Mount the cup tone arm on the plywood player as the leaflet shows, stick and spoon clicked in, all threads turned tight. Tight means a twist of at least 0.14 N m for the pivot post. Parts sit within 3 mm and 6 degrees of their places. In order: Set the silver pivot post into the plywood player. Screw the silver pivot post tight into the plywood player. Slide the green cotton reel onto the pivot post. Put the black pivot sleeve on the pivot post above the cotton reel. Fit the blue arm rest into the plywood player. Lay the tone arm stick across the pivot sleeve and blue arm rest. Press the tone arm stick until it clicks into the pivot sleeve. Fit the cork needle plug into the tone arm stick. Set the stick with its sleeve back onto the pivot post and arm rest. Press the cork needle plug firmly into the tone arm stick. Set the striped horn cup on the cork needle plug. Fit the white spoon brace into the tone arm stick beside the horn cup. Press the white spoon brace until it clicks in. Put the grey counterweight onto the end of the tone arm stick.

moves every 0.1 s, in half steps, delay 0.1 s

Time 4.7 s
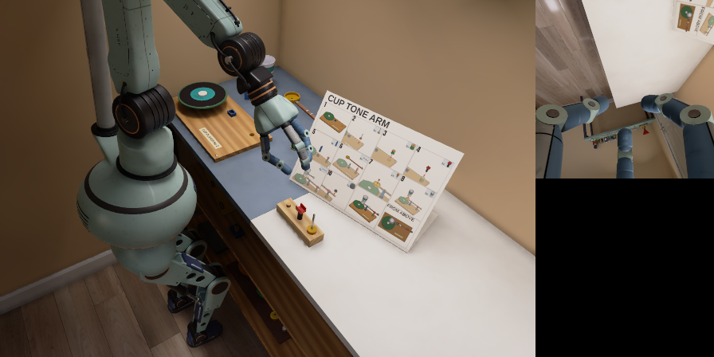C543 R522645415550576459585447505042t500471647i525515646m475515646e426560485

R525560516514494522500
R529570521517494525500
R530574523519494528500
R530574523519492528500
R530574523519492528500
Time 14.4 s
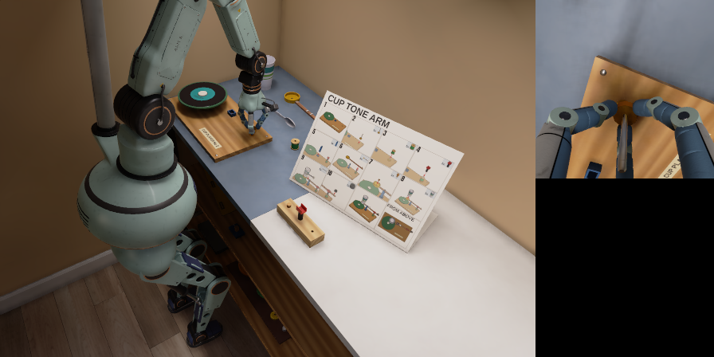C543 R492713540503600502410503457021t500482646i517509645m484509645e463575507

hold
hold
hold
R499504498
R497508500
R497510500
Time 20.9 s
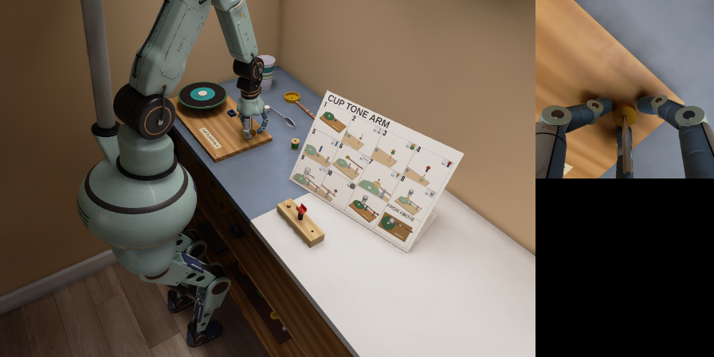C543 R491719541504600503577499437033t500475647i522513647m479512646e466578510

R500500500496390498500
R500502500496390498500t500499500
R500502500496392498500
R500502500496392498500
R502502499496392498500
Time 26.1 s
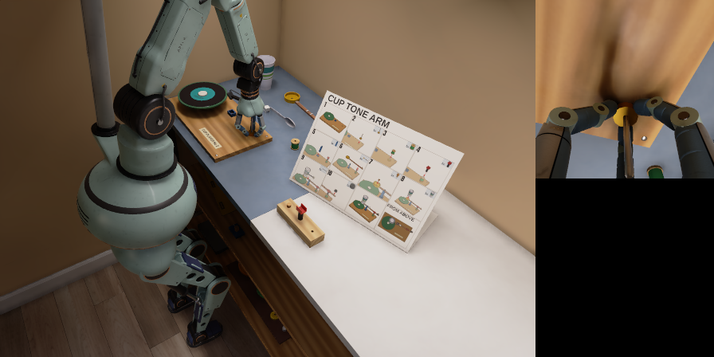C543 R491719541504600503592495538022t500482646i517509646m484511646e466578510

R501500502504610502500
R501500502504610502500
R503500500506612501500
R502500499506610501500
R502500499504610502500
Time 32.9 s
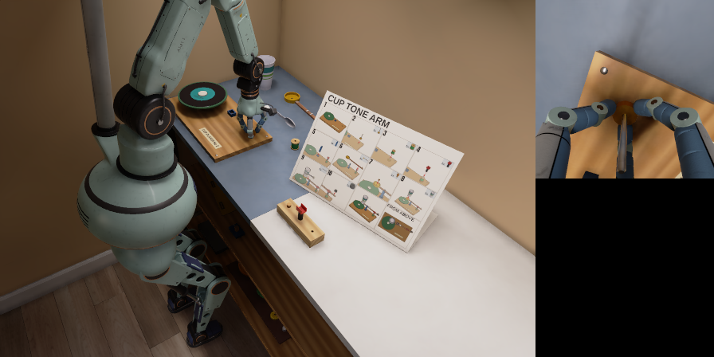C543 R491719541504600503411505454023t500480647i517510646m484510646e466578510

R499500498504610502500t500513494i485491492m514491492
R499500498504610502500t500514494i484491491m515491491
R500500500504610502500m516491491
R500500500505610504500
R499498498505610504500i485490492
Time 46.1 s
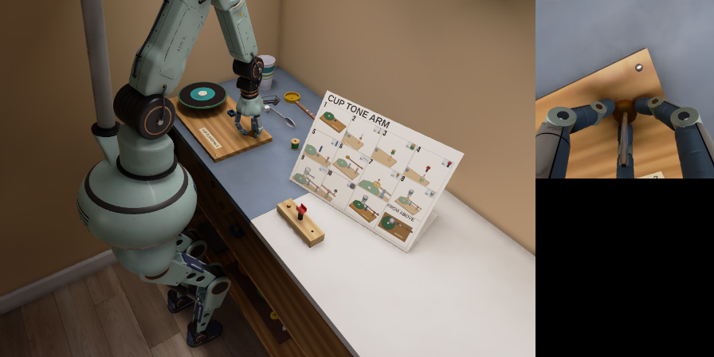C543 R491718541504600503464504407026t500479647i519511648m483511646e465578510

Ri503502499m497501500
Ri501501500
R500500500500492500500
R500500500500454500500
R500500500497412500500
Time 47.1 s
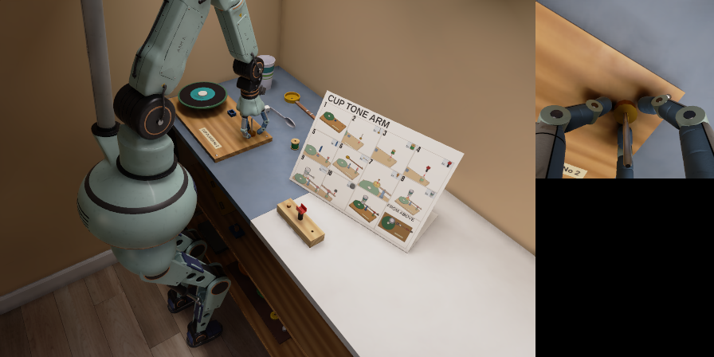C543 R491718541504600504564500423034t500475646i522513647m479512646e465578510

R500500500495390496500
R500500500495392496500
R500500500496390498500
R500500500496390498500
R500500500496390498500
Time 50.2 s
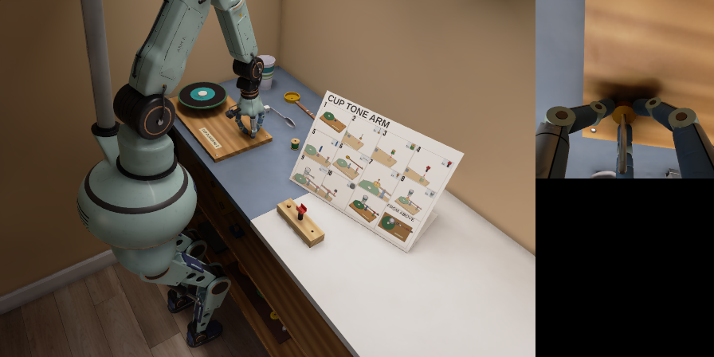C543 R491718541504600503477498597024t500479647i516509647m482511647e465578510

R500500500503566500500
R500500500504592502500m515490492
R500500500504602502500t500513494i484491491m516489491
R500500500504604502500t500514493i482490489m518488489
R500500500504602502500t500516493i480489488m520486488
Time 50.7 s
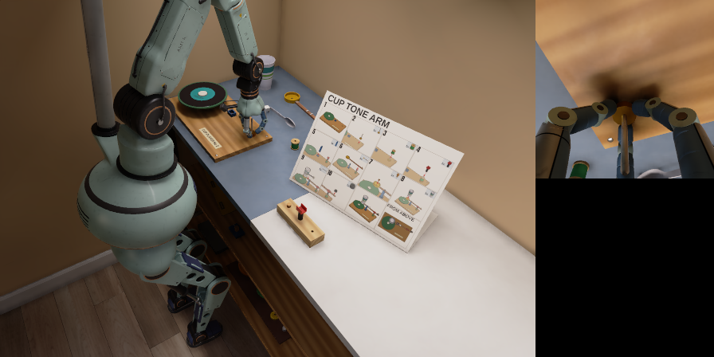C543 R491719541504600503537496593022t500481646i516509646m483511646e465578510

R500500500505602504500t500516492i479488487m521486487
R499500498505604504500
R499498498504604502500m520485487
R499498498504604502500
R499500498504604502500
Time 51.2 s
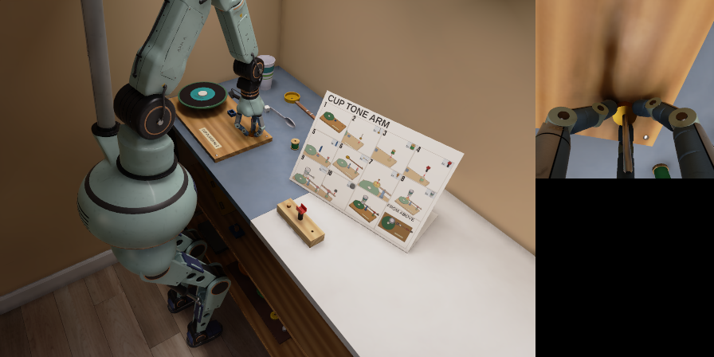C543 R491719541504600503598496521022t500481646i516509646m484511646e466578510

R499500498504604502500
R499498498504602502500
R499498498504604502500i476491486m517483488
R498498501504580502500i475494487
R498498501503538500500i473497486m513480489
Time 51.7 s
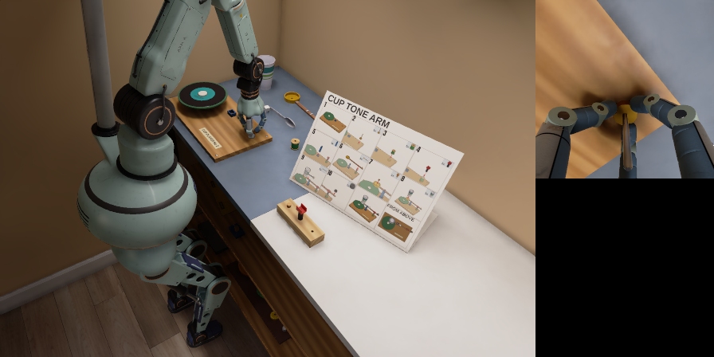C543 R491719541504600503572499431022t500481646i519504646m488514645e466578510

R499498498500510500500m512477489
Ri473500487m511476489
Ri472500487m511475489
Rt500508497i486498494m507488495
Rt500501500i500499500m501500500
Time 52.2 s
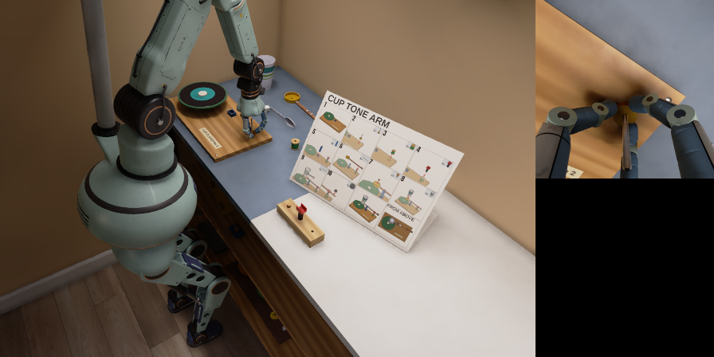C543 R492719541504600503560500420021t500482646i518503646m488515646e466578510

Rt500498500i502501500m499501500
Rt500496500i503503500m496502500
Rt500490500i508508500m489503500
Rt500489500i509510499m488501500
Rt500493500i506510500m490499501
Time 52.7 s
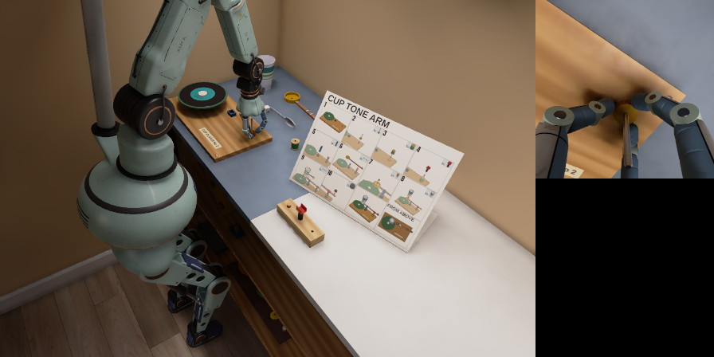C543 R491719541504600503560500420028t500478646i522504646m486517646e466578510

Ri501506500
hold
Rm499499500
Rm499499500
Ri499500500
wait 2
R500480500
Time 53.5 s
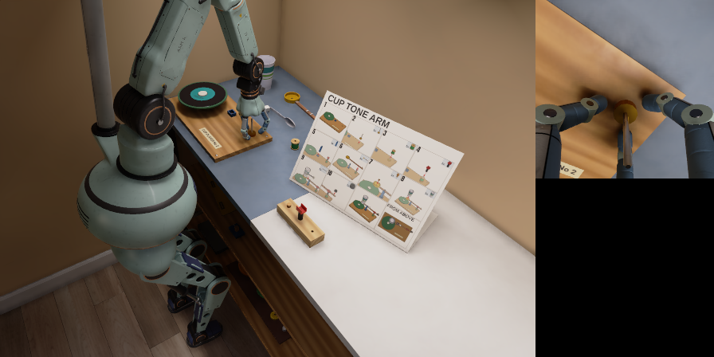C543 R491718541504600503560500420045t500469646i527515646m474515647e466578510

R500460500
R500448500
R500446500
R500442500
R503438498500496500500
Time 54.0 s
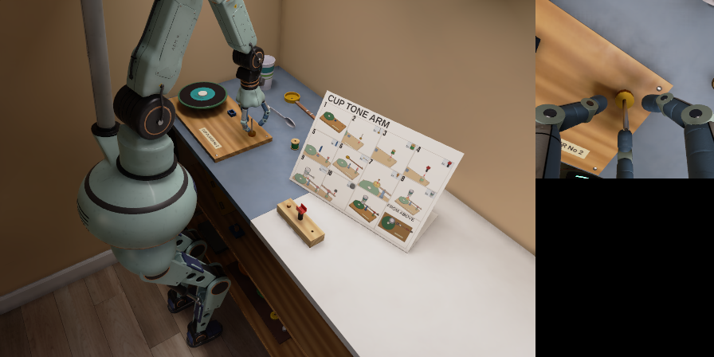C543 R491710541504600504560500420045t500469646i526515646m474515647e460572504

R515434496500480497500
R527434492502462493500
R536452491503452490500
R540474490502446489500
R541488491500444490500
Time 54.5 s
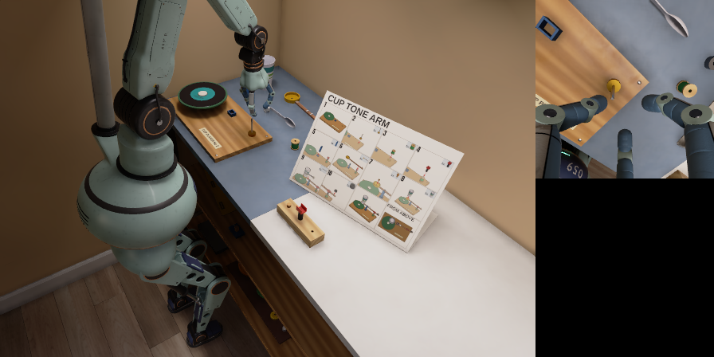C543 R496692540508599507577498437045t500469646i526515646m474515647e451566493

R540494490499442488500
R542496489497442490500
R542498489497442490500
R541502491494444492500
R540506490491444492500
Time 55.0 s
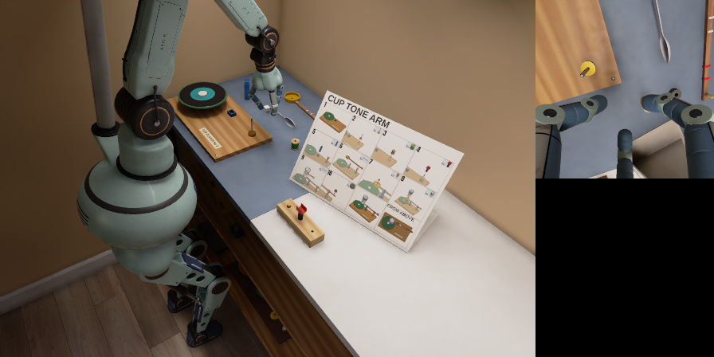C543 R507690537513599511598490481045t500469646i526515646m474515647e453566492

R543510490491442494500
R543512490489442498500
R543516490487444500500
R540518490487444502500
R541522491488444507500
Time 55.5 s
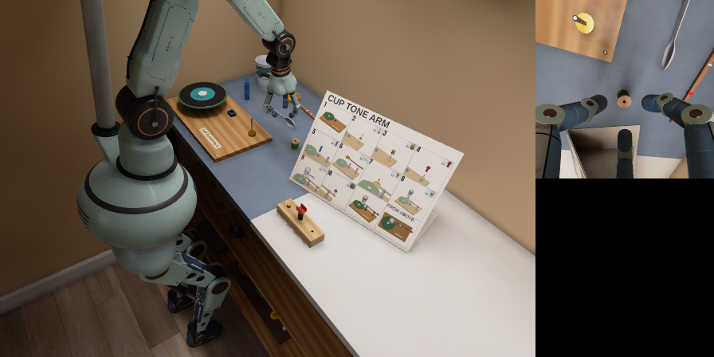C543 R519692534511599509591486539045t500469646i526515646m474515647e461570495

R541526491489446508500
R538540491490450510500
R532554493492456509500
R522558496494470505500
R509550498497486502500
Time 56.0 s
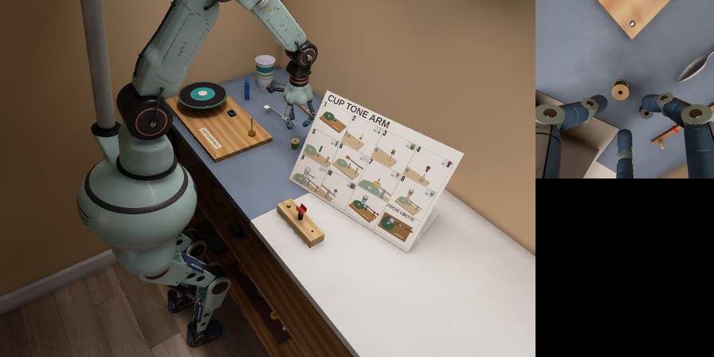C543 R530702532501600502562498578045t500469646i526515646m474515647e475579500

R502528499
R500508500
hold
hold
R496518495
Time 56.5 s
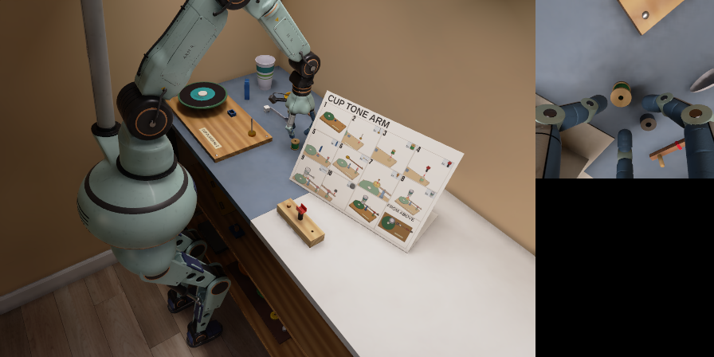C543 R531709532500600500557500582045t500469646i526515646m474515647e479583503

R496538491500498500500
R497546492
R498544497
R497538500
R500526500
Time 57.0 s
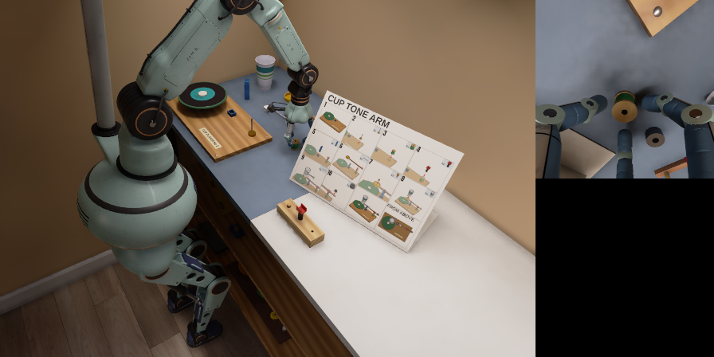C543 R530717530500600500556500583045t500469646i526515646m474515647e483587504

R500514500
hold
R500500500
hold
Rt500504500i496498500m504497500
hold
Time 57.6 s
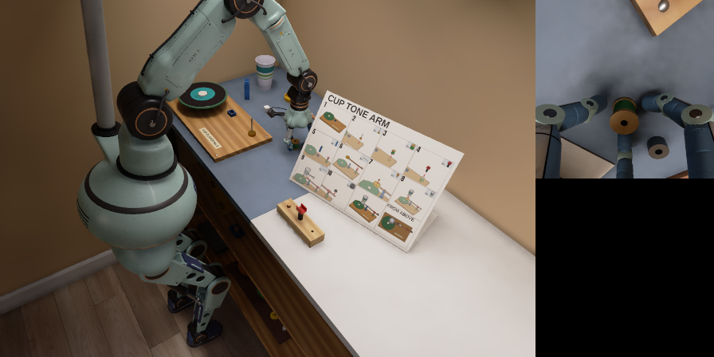C543 R530722530500600500556500583044t500469646i526515646m474515647e485590505

Rt500504500
Rt500504500i496498500m504498500
Rt500504500i496498500m504498500
Rt500504500m504498500
Rt500504500i496498500m504498500
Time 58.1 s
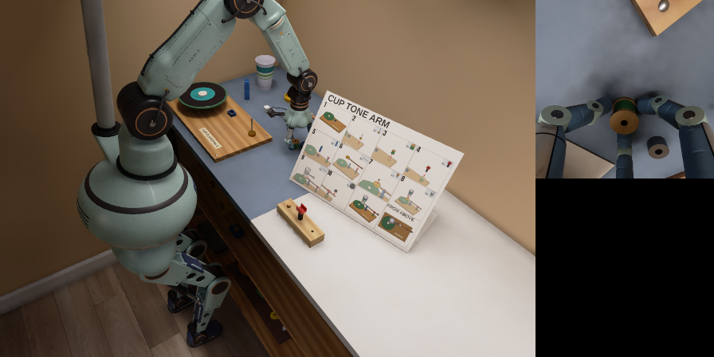C543 R530722530500600500556500583031t500476646i521512646m480512647e485590505

Rt500504500i496498500m504498500
Rt500504500m504498500
Rt500504500i496498500m504497500
Rt500499500i499499500m501500500
Rt500505498i493496497m508496496
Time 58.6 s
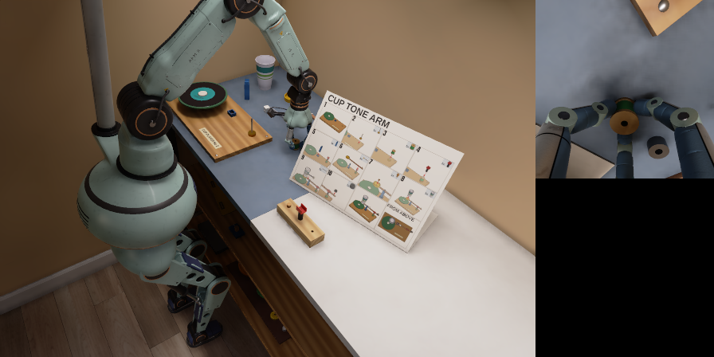C543 R530722530500600500556500583022t500481647i517510647m484509647e485590505

Rt500511495i486492492m515491491
Rt500516492i480489488m520488487
R500496500m519489488
R496474501502498499500
R490450503502492496500m518489489
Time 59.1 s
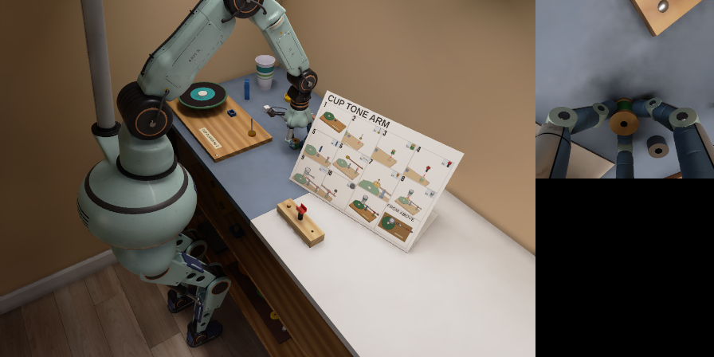C543 R530721530500600500556500583019t500482646i515509646m486509646e485589505

R476440508504482492500
R461444512506472488500
R454454512508466487500
R451462512506464488500
R452466514504466489500
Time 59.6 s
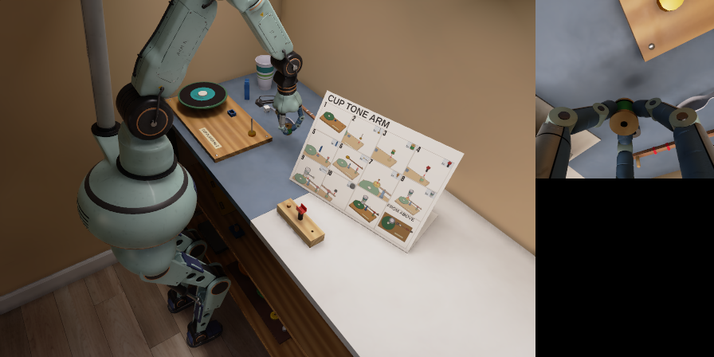C543 R521706533509599506535491593019t500482646i515509646m486509646e472577501

R454466515503466490500
R451466515500464493500
R450468513498462497500
R452470514496462501500
R454472515492464503500
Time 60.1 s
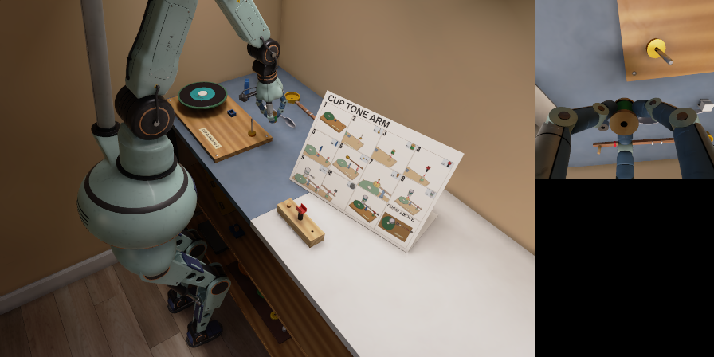C543 R508697537514598511501489599019t500482646i515509646m486509646e458569496

R454476515490466507500
R455478514487466510500
R458482514488466511500
R462492513488470511500
R471512512492478509500m517488489
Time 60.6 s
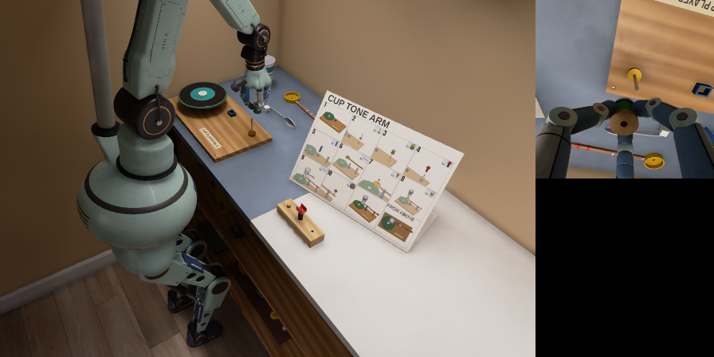C543 R495692540504600504469498595019t500482646i515509646m486509646e452566494

R482530506495486506500
R491524502
R497508500500498503500
R500500500
hold
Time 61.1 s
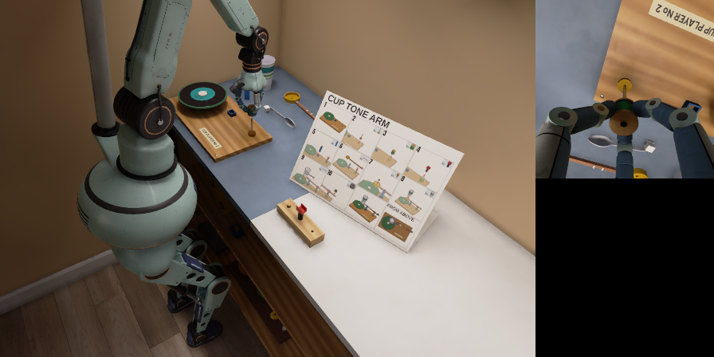C543 R491696541500600500461500592019t500482646i515509646m485508646e454568498

hold
R500504500
R500508500
R501510502
R501512502
R500514500
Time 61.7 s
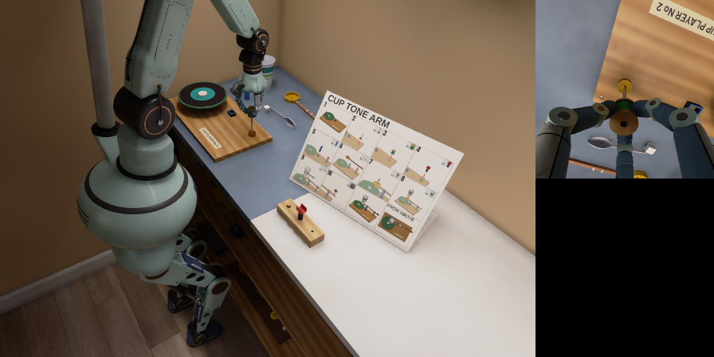C543 R492697542500600500461500592019t500482646i515509646m485508646e455569499

R500514500
R500512500
R500514500
R500526500
R500538500
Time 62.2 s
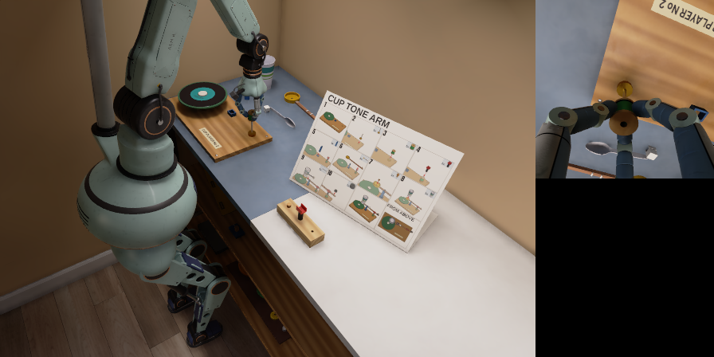C543 R492701541500600500461500592019t500482646i515509646m485508646e457570501

R500542500
R500542500
R500544500
R500542500
R500526500
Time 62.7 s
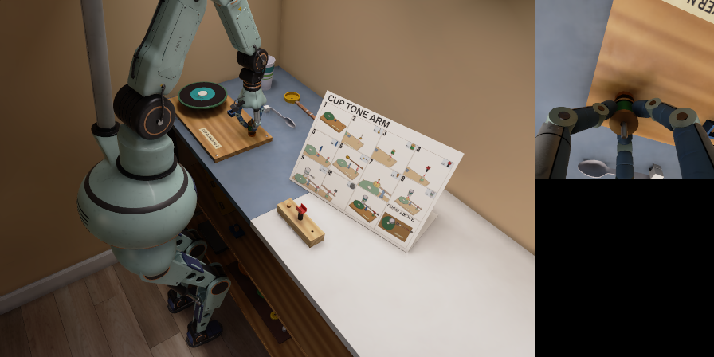C543 R492712541500600500461500592019t500482646i515509646m485508646e463575507

hold
hold
Rt500507497i491494496m509494496
Rt500499500i499500500m501500500
Rt500498500i502501500m498501500
Rt500496500i503502500m497502500
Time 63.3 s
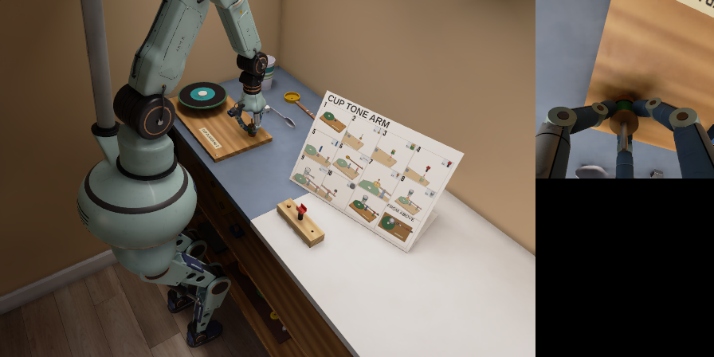C543 R492715541500600500461500592020t500481646i516509646m485509646e465577509

Rt500491500i508504500m491505500
Rt500490500i508505500m490505500
Rt500494501m493504501
Ri503502501
hold
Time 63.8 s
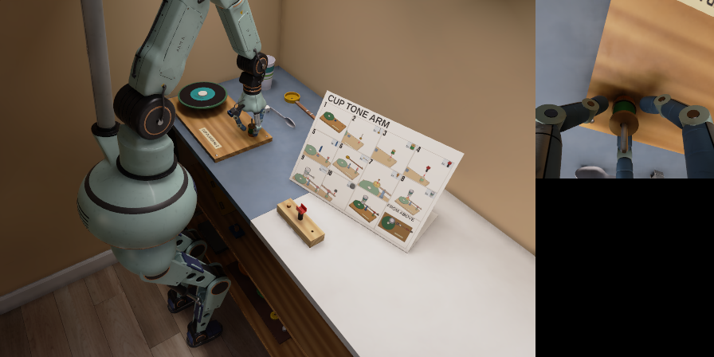C543 R492715541500600500461500592042t500471646i525514646m475514647e465577509

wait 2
R500480500
R500458500
R500444500
R503440498499500498500
R508430484501502494500
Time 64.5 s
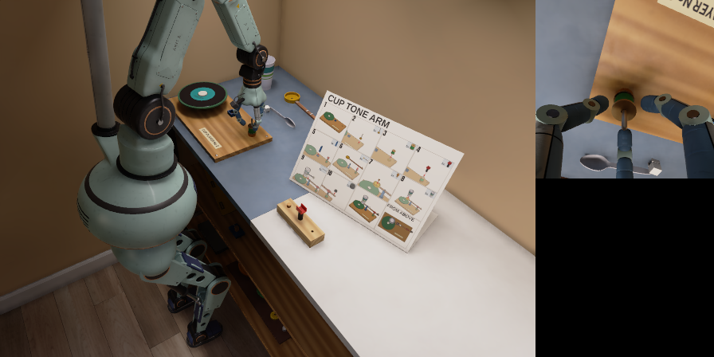C543 R491708541500600500461500592042t500471647i525515647m475515647e461573505

R515422464503504490500
R523434435506506485500
R532456413510508480500
R537470404509510478500
R539476403506512478500
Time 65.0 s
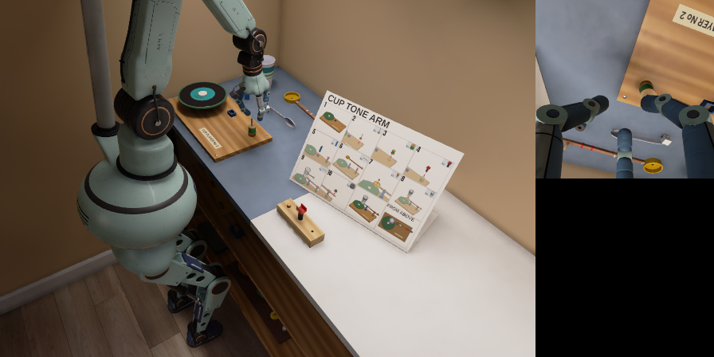C543 R497691528511599505465499594042t500471647i525515647m475515647e447563488

R536480402504510479500
R536480402504510482500
R537484399502512486500
R537488399499512488500
R537492399494512492500
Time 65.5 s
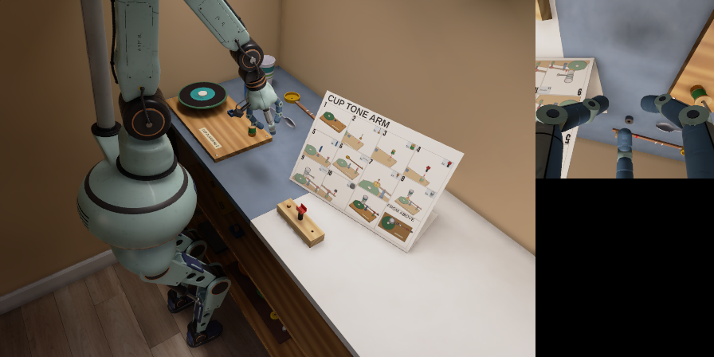C543 R508685502529595509474499597042t500471647i525515647m475515647e435560479

R535498398492512499500
R537502397492512506500
R538506398494512512500
R540512397497510515500
R540516397499510521500
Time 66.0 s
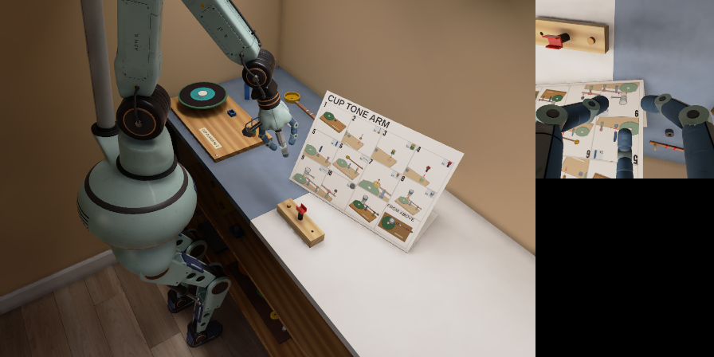C543 R517684477529596502484503599042t500471647i525515647m475515647e441561479

R540518397499512526500
R541522399501512527500
R536536412501510524500
R528550428500508520500
R519556455500504513500
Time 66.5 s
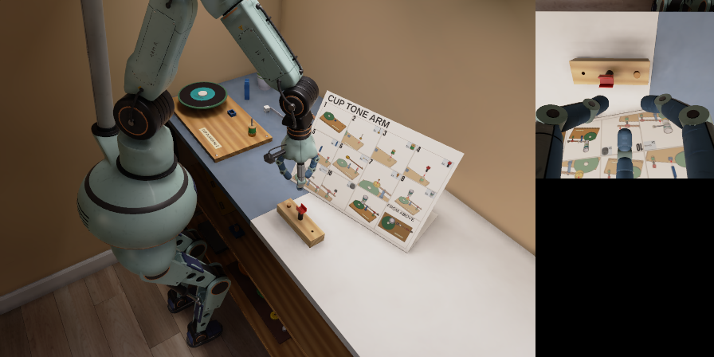C543 R527688450508600501493500600042t500471647i525515647m475515647e465568470

R508550481499502506500
R502530496
hold
hold
hold
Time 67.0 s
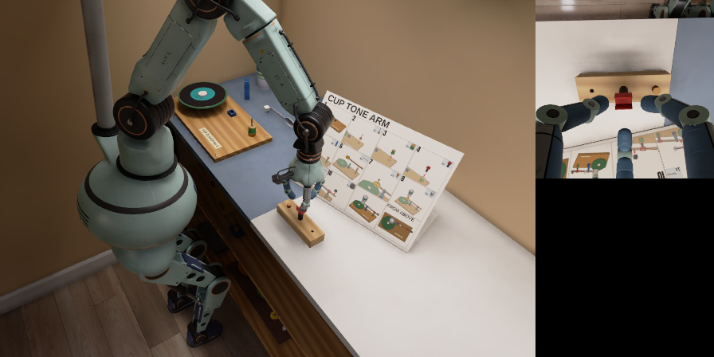C543 R530700442500600501496499600042t500471647i525515647m475515647e476574465

R502520499500498500500
R503542498500494500500
R502550499
R500550500
R500538500
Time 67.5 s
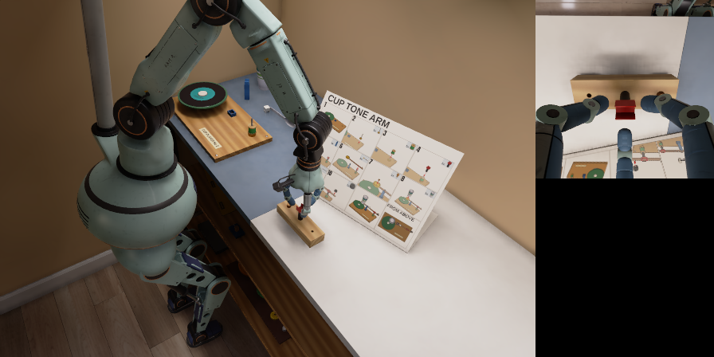C543 R531707441500600500493500600042t500471647i525515647m475515647e480578463

R500526500
R498514501
hold
R500500500
hold
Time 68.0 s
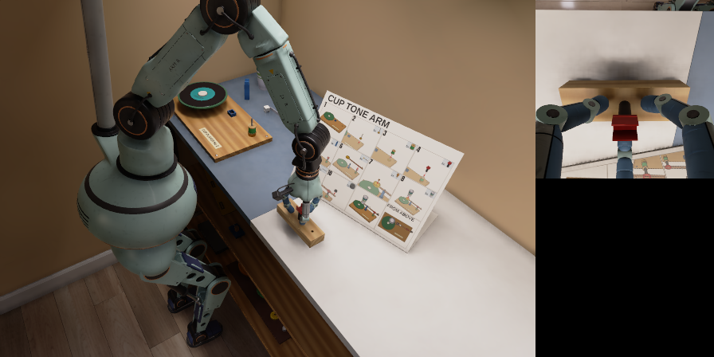C543 R530713441500600500493500600042t500471647i525515647m475515647e484581462

Rt500505500i495497500m505497500
hold
Rt500505500i495497500m505497500
Rt500505500i495497500m505497500
Rt500505500i495497500m505497500
Rt500505500i495497500m505497500
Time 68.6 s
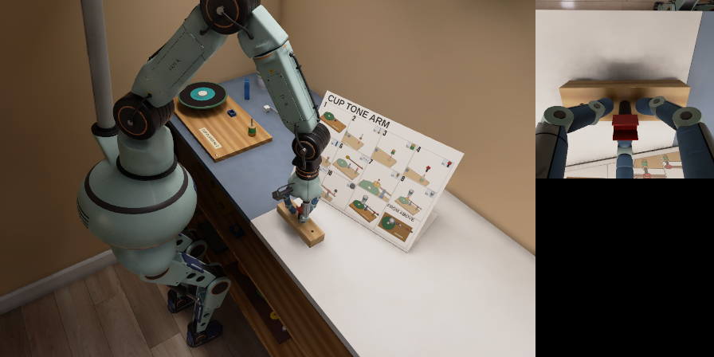C543 R530713441500600500493500600028t500478647i519511647m481511647e484581462

Rt500505500i495497500m505497500
Rt500505500i495497500m505497500
Rt500505500i495497500m505497500
Rt500505500i495497499m506497499
Rt500505500i494497499m506497499
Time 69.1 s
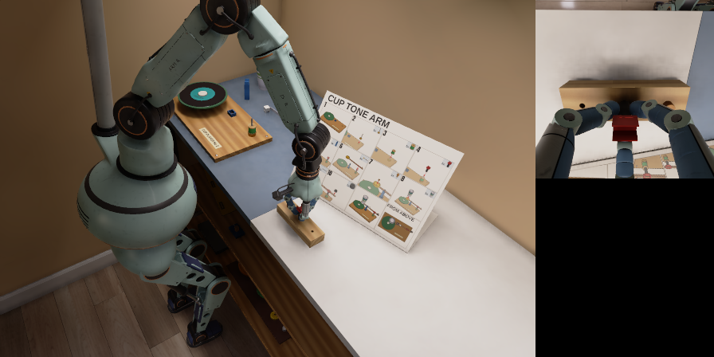C543 R530713441500600500493500600014t500485647i513508647m487507647e484581462

Rt500503499i495497498m504497498
Rt500509495i488492493m512493493
Rt500514491i481488486m519489487
R500498500t500516491i479487485m521488486
R500478500
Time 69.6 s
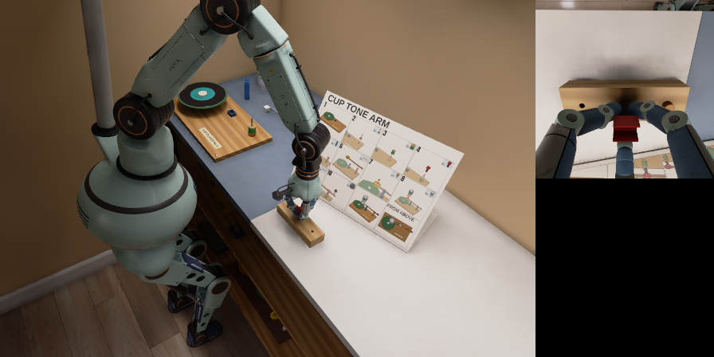C543 R530713441500600500493500600008t500487646i510507647m490506647e484581462

R500452503499500498500m519489487
R494430515499500496500i481487487m519488487
R485420536498500491500
R474430562499500483500
R467448583500500477500
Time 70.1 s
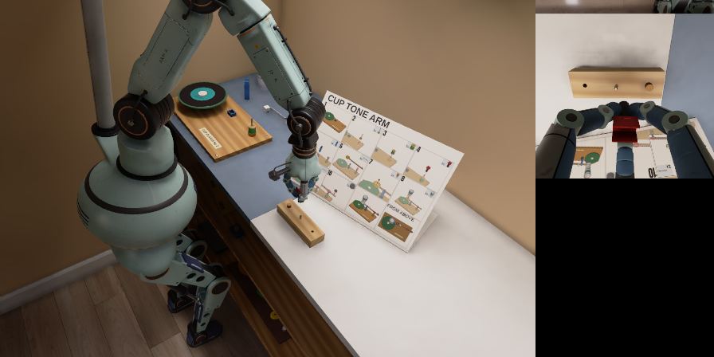C543 R528697447506600499493501600008t500487646i510507646m490506646e473573467

R463462593500500477500
R461468597501500479500
R463472596503500480500
R462472599505500481500
R463474601508500487500
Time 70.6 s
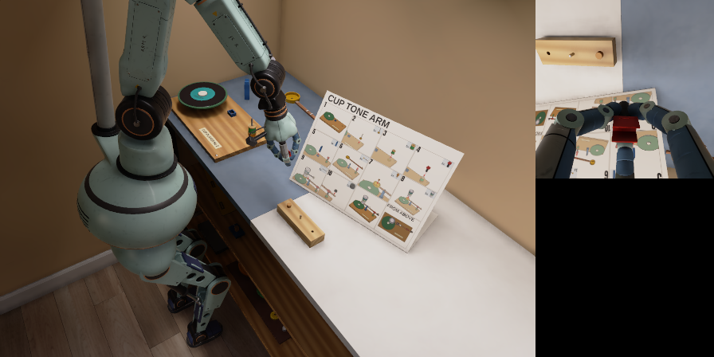C543 R518688473527596500494502600008t500487646i510507646m490506646e448562478

R465478599508498491500
R468484600509498496500
R465488602511498502500
R466492601509498508500
R465496602505500514500
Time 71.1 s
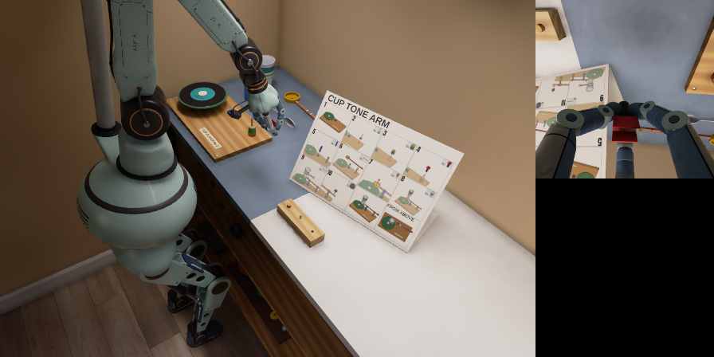C543 R509683497532594507493495600008t500487646i510507646m490506646e433560478

R466500604501500517500i482486487
R465506602499500521500
R463510603495500524500
R463514603492500526500
R468528590492500526500
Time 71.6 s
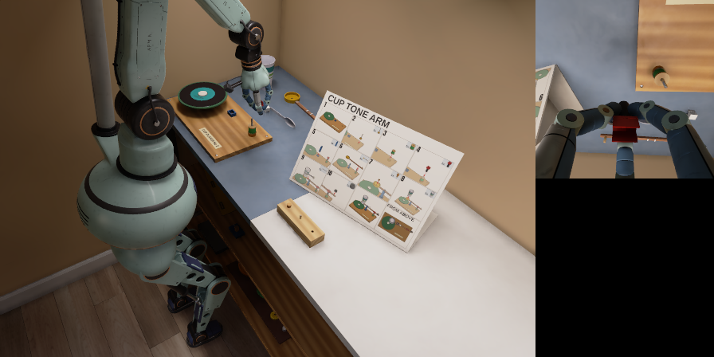C543 R497684528514599505494496600008t500487646i510506646m490506646e440561482

R474542575493500523500
R484550548497500515500
R491550522
R496532505501500502500
Rm518487487
